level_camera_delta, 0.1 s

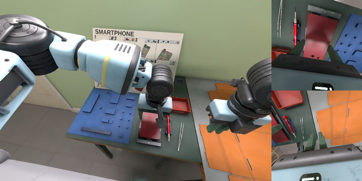R 256 341 134, 0 100 -2, 99 0 -15, 15. L 66 408 209, 0 100 0, -99 0 17, 78. Base. Head 9 49. Camera 443, 0 75 66, 100 0 0

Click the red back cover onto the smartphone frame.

L500502500500500500496 B500500500
